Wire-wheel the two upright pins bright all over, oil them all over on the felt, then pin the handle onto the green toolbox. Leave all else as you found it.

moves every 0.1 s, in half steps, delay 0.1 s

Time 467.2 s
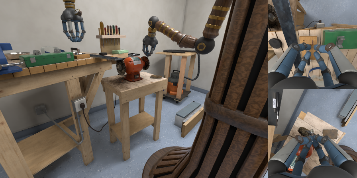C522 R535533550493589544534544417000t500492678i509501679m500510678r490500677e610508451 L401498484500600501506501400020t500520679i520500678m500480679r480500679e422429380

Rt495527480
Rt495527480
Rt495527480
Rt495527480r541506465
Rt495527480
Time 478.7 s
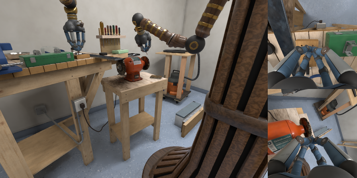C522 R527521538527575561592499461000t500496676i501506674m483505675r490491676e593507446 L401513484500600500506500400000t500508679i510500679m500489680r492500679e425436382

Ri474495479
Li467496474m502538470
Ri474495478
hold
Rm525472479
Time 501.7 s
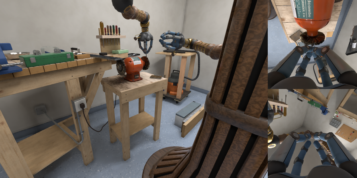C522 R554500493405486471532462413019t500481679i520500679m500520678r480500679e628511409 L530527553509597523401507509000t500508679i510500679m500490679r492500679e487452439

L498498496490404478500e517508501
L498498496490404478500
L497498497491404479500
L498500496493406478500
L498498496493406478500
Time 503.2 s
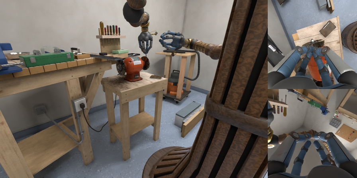C522 R554500493405486471532462413019t500481679i520500679m500520678r480500679e628511409 L530527553509597523594499465000t500508679i510500678m500490679r492500679e501466435

L500498497491404479500e520502501
L500498497491404479500t499474482m503549454
L500498497493406478500
L498498496493406478500
L498498496495434485500
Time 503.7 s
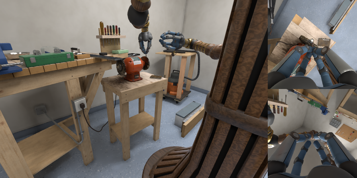C522 R554500493405486471532462413019t500481679i520500679m500520678r480500679e628511409 L530528553510597523582479553000t500508679i510500678m500490679r492500679e507469434

L498498496498474496500
hold
hold
hold
hold
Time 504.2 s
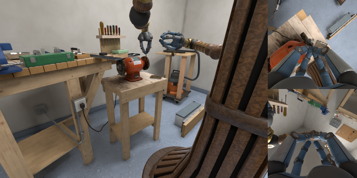C522 R554500493405486471532462413019t500481679i520500679m500520678r480500679e628511409 L530527553509597523568477569000t500508679i510500678m500490679r492500679e509470434

hold
hold
L498496496
L498488493
L498482493500506503500
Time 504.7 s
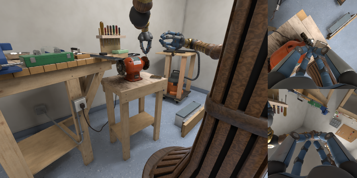C522 R554500493405486471532462413019t500481679i520500679m500520678r480500679e628511409 L530527553509597523568477569000t500508679i510500678m500490679r492500679e509470433

L497484495504540511500
L498492496507578519500e477482509
L500498497507594522500e474480509
L498498499509596523500
L500498497509596523500
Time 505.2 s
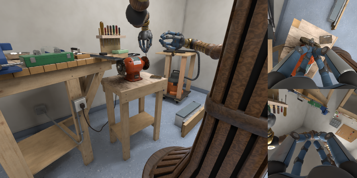C522 R554500493405486471532462413019t500481679i520500679m500520678r480500679e628510409 L530525553509597523597487518000t500508679i510500678m500490679r492500679e504468434

R500498497 L500496497507596522500
L498498496507596522500t499475482e477478509
L498498496509596523500
L498496496509596523500
L500496497507596522500
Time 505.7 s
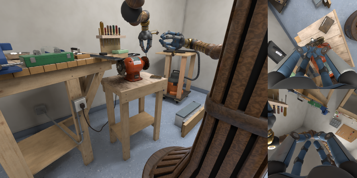C522 R554500493405486471532462413019t500481679i520500679m500520678r480500679e628510409 L530525553508597523573510432000t500508679i510500678m500490679r492500679e498465435

L498496499507596522500
L500498497507596522500e481476510
L500500497509596523500
L497496497509596523500
L500496494507596522500
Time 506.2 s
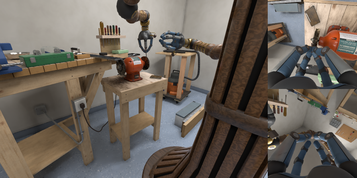C522 R554500493405486471532462413019t500481679i520500679m500520678r480500679e628511409 L530525553508597524485525404000t500508679i510500678m500490679r492500679e493460436

L500496497509596523500e485474511
L498498499509596523500
L498498496509596523500
L498498496509596523500
L498498496509594523500t499475482i455495458m503549453
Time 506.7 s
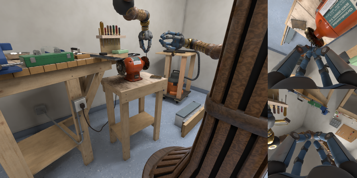C522 R554500493405486471532462413019t500481679i520500679m500520678r480500679e628510409 L530525553509597524411518459000t500508679i510500678m500490679r492500679e488455438

L497496497509594523500t499475482e487472512
L498496496509594523500t499475482
L498496496507592522500t499475482
L498498496507592522500t499475482
L500496497509592523500t499475482e494470513
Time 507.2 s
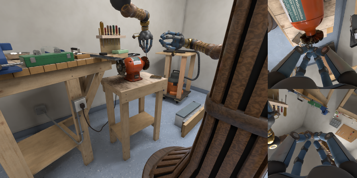C522 R554500493405486471532462413019t500481679i520500679m500520678r480500679e628511409 L530525553510597523412497547000t500508679i510500678m500490679r492500679e484450439

L497496497509590523500t499475482
L497496497509590523500t499475482e495472512
L500498497507592522500t499475483e490452515
L501496496507594522500t499475483e488424527
L497498497507580519500t499475483e494426526
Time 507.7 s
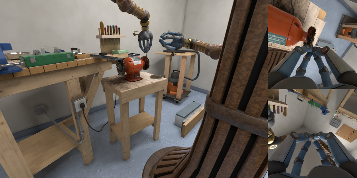C522 R554500493405486471532462413019t500481679i520500679m500520678r480500679e628510409 L530525553509597523483479596000t500508679i510500678m500490679r492500679e481441442

L497504500504542511500t499475483
L500508500500512503500t499475483
L501506496t499475483
Lt499475483
L498498496t499475483r541496465
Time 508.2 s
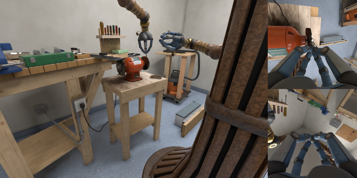C522 R554500493405486471532462413019t500481679i520500679m500520678r480500679e628511409 L530527553509597523513476596000t500508679i510500678m500490679r492500679e480432445

Lt499475483
Lt499475483
L500502497t499475483
L501510498t499475483
L503510500498476496500t499475483e517522499
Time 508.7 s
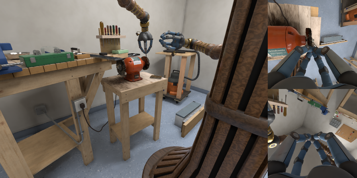C522 R554500493405486471532462413019t500481679i520500679m500520678r480500679e628511409 L530527553510597523512476596000t500508679i510500678m500490679r492500679e480432445

L500504500495434485500t499475483e519556487
L500500497491408479500t499475483e527580478
L500500494493402478500t499475483e534586476
L498498496491402479500t499475483e542576478
L498500496491402479500t499475483
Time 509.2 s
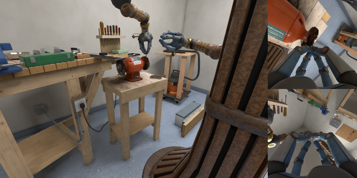C522 R554500493405486471532462413019t500481679i520500679m500520678r480500679e628511409 L530528554510597523445486582000t500508679i510500678m500490679r492500679e485448441

L500502497491402479500t499475483
L498498499491404479500t499475483i455496458
L498498496491404479500t499475483m504549454
L498500496493404478500t499475482m504549453
L500498497493406478500t499475482
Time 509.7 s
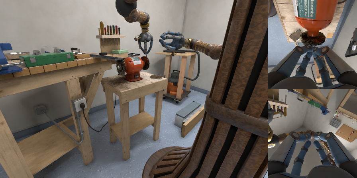C522 R554500493405486471532462413019t500481679i520500679m500520678r480500679e628511409 L530529554509597523400509504000t500508679i510500678m500490679r492500679e491457438

L500498497491406479500t499475482
L500498497491404479500t499475483e519506503
L498498496491404479500t499475483
L498498496493406478500t499475483
L498498496493406478500t499475482
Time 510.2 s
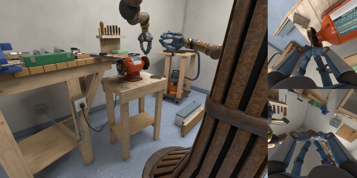C522 R554500493405486471532462413019t500481679i520500679m500520678r480500679e628511409 L530529554509597523440524423000t500508679i510500678m500490679r492500679e496462436

L498498496491406479500t499475482
L500498497490406478500t499475482
L500498497493404478500t499475483
L498498496493404478500t499475483e517506499
L500498494491406479500t499475483
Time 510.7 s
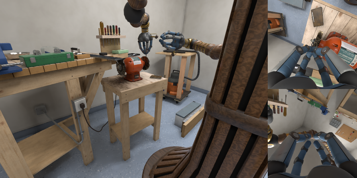C522 R554500493405486471532462413019t500481679i520500679m500520678r480500679e628511409 L530529554509597523530519407000t500508679i510500678m500490679r492500679e502466435

L497496497491406479500t499475483
L501500496493404478500t499475482
L500498497493404478500t499475482
L500498497493406478500t499475482i455495458
L498498496491406479500t499475483e517502501
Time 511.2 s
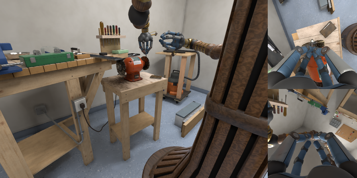C522 R554500493405486471532462413019t500481679i520500679m500520678r480500679e628510409 L530529554509597523595499468000t500508679i510500678m500490679r492500679e508468434

L500498494491406479500t499475483
L498498496493404478500t499475483
L501498496493404478500t499475483
L500498497491406479500t499475483
L500498497491408479500t499475482r541496465
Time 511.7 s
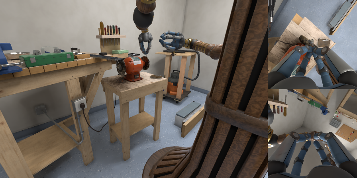C522 R554500493405486471532462413019t500481679i520500679m500520678r480500679e628511409 L530529554510597523580479556000t500508679i510500678m500490679r492500679e513471433

L498498496495438488500t499475482
L498498496498476496500t499475483
Lt499475483
Lt499475483
Lt499475483
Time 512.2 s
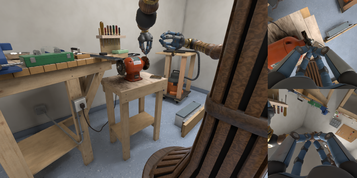C522 R554500493405486471532462413019t500481679i520500679m500520678r480500679e628511409 L530529554510597523551475582000t500508679i510500678m500490679r492500679e517472433

Lt499475483
Lt499475483
Lt499475482
Lt499475482
Lt499475483
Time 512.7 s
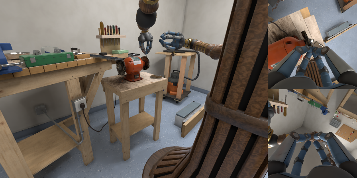C522 R554500493405486471532462413019t500481679i520500679m500520678r480500679e628511409 L530529554510597523551475582000t500508679i510500678m500490679r492500679e517472433

Lt499475483
Lt499475483
Lt499475483
Lt499475483
Lt499475483
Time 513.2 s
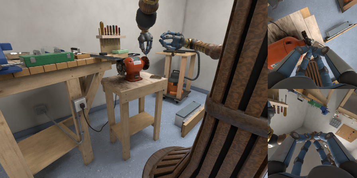C522 R554500493405486471532462413019t500481679i520500679m500520678r480500679e628511409 L530529554510597523551475582000t500508679i510500678m500490679r492500679e517472433

Lt499475483
Lt499475483
Lt499475483
Lt499475483
Lt499475483
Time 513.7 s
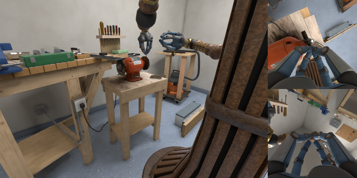C522 R554500493405486471532462413019t500481679i520500679m500520678r480500679e628511409 L530529554510597523551475582000t500508679i510500678m500490679r492500679e517472433

Lt499475483
Lt499475483
Lt499475483
Lt499475483
Lt499475483
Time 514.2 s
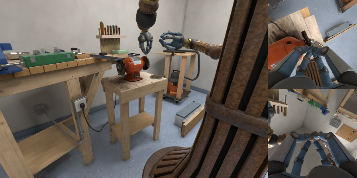C522 R554500493405486471532462413019t500481679i520500679m500520678r480500679e628511409 L530529554510597523551475582000t500508679i510500678m500490679r492500679e517472433

Lt499475483
Lt499475483
Lt499475483
Lt499475483
L498496496t499475483
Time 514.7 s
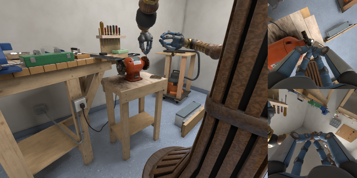C522 R554500493405486471532462413019t500481679i520500679m500520678r480500679e628511409 L530529554510597523551475582000t500508679i510500678m500490679r492500679e517472433

L497486495t499475483
L496478492t499475483
L498476490t499475483e490494505
L498478493502514504500t499475483
L498486496504552514500t499475483
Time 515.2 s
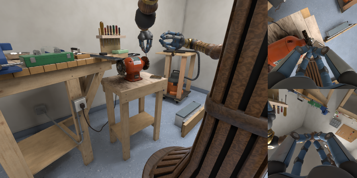C522 R554500493405486471532462413019t500481679i520500679m500520678r480500679e628510409 L530525553509597523553475581000t500508679i510500678m500490679r492500679e516472433

L500494497507586522500t499475483
L500498497509598523500t499475483
L500498497509598523500t499475483
L500496497509598523500t499475483
L498496499509600523500t499475483e471484509
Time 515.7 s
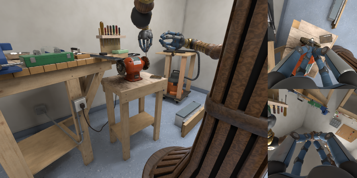C522 R554500493405486471532462413019t500481679i520500679m500520678r480500679e628510409 L530524553508597523598488513000t500508679i510500678m500490679r492500679e511471433

L500498497509600523500t499475483
L498498496507598522500t499475483
L500496497507598522500t499475483
L498496499509600523500t499475483
L498498496509598523500t499475483
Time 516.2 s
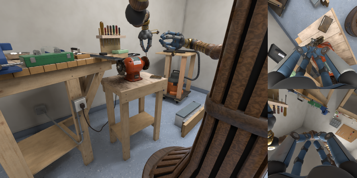C522 R554500493405486471532462413019t500481679i520500679m500520678r480500679e628511409 L530524553508597523567512426000t500508679i510500678m500490679r492500679e504468434

L498498496507596522500t499475483e475480508
L500498497507594522500t499475483
L498496499507594522500t499475483
L500498497507594522500t499475483i455494458
L500496497510594522500t499475483
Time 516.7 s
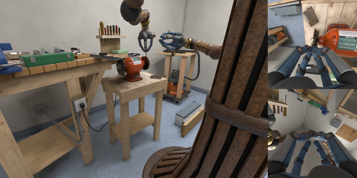C522 R554500493405486471532462413019t500481679i520500679m500520678r480500679e628511409 L530524553508597523478524406000t500508679i510500678m500490679r492500679e498464435

L498498496510594522500t499475483e478478507
L500498494507594522500t499475483
L498496496507594522500t499475483
L500498497507594522500t499475483
L500496497509594523500t499475483m503549453
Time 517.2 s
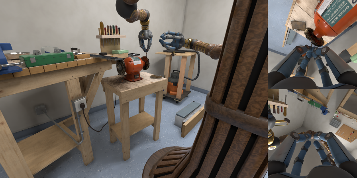C522 R554500493405486471532462413019t500481679i520500679m500520678r480500679e628510409 L530524553509597523408517464000t500508679i510500678m500490679r492500679e492459436

L500496497509594523500t499475483
L498498496509594523500t499475482
L498498496509594523500t499475482e484474510
L498496496507594522500t499475482
L498496496507594522500t499475483
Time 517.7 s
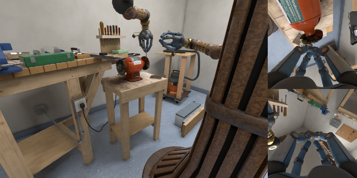C522 R554500493405486471532462413019t500481679i520500679m500520678r480500679e628510409 L530524553509597524415495552000t500508679i510500678m500490679r492500679e487454438

L500498497509594523500t499475483
L500498497509596523500t499475483e484462513
L500496497509600523500t499475482e472430524
L497498497507592522500t499475482e475416526
L498510499505554512500t499475483e493440523
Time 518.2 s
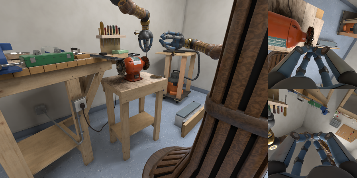C522 R554500493405486471532462413019t500481679i520500679m500520678r480500679e628511409 L530524553509597523494477597000t500508679i510500678m500490679r492500679e482444441

L499516502t499475483
L500512500t499475483
Lt499475483m504549453
Lt499475483
Lt499475483
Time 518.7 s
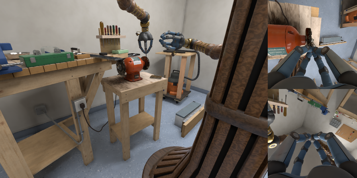C522 R554500493405486471532462413019t500481679i520500679m500520678r480500679e628511409 L530527553509597523509476597000t500508679i510500678m500490679r492500679e481437444

Lt499475483
L501502498t499475483
L502514501t499475483
L502520501498484499500t499475483r541496466
L500510500495448488500t499475483i455495458e523530498
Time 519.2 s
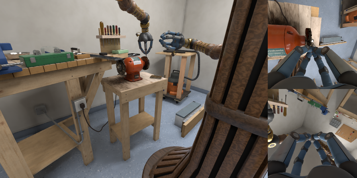C522 R554500493405486471532462413019t500481679i520500679m500520678r480500679e628511409 L531530554509597523505476597000t500508679i510500678m500490679r492500679e483438444

L500502497493418481500t499475483e516534493
L498500496491408479500t499475483
L498498496491408479500t499475483
L498498496491406479500t499475483
L500498497493408481500t499475483e511510499
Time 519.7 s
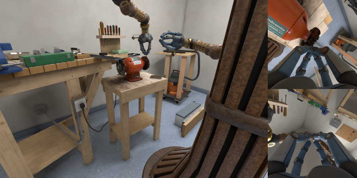C522 R554500493405486471532462413019t500481679i520500679m500520678r480500679e628511409 L531530554510597523434489574000t500508679i510500678m500490679r492500679e485444442

L500498497493408481500t499475483
L498498496491408479500t499475483
L498498496493408478500t499475483
L498498499493408478500t499475483e511510499
L500498497491408479500t499475483
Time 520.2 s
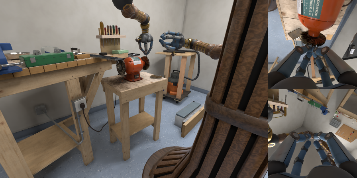C522 R554500493405486471532462413019t500481679i520500679m500520678r480500679e628510409 L531530554509597524401511494000t500508679i510500678m500490679r492500679e487449441

L497498497491410479500t499475483
L498498496491410479500t499475483
L501498496491408479500t499475483
L500498497493406478500t499475483e513510500
L498498496493404478500t499475483
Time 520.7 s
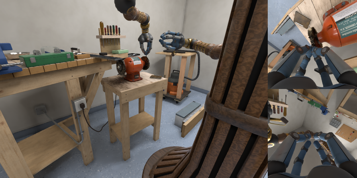C522 R554500493405486471532462413019t500481679i520500679m500520678r480500679e628510409 L531530554509597523446524419000t500508679i510500678m500490679r492500679e490453440

L497496497493404478500t499475483
L501498496493404478500t499475483
L501500496493404478500t499475483e516512500
L500498497491404477500t499475483
L498498496491406477500t499475483
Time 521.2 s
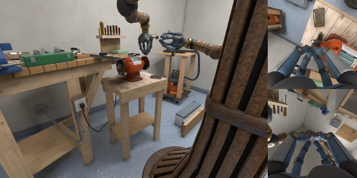C522 R554500493405486471532462413019t500481679i520500679m500520678r480500679e628511409 L530530554509597523538518409000t500508679i510500678m500490679r492500679e493458438

L500498494493406478500t499475483
L500498497491404479500t499475483
L500498497491404479500t499475483e517504501
L498498496493404478500t499475483
L498496496493404478500t499475483
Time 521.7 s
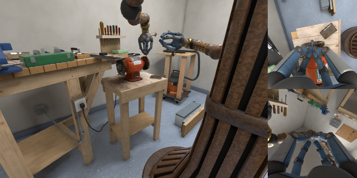C522 R554500493405486471532462413019t500481679i520500679m500520678r480500679e628511409 L531530554509597523597497476000t500508679i510500678m500490679r492500679e498462437

L500498494493404478500t499475483
L501500496493404478500t499475483r541495466
L500498497491404479500t499475483e520504501
L500500497491406479500t499475483
L497498497491410479500t499475482
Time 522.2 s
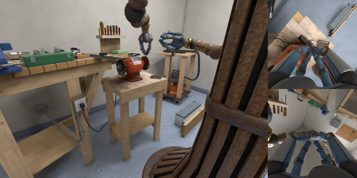C522 R554500493405486471532462413019t500481679i520500679m500520678r480500679e628511409 L531530554509597523574478563000t500508679i510500678m500490679r492500679e503466435

L498498496495442488500t499475482
L498498496500478497500t499475483
Lt499475483
Lt499475483
Lt499475483
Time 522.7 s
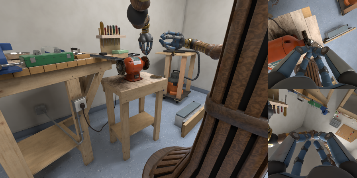C522 R554500493405486471532462413019t500481679i520500679m500520678r480500679e628511409 L531530554509597523545475586000t500508679i510500678m500490679r492500679e506468435

Lt499475483
Lt499475483
Lt499475483
Lt499475483
Lt499475483
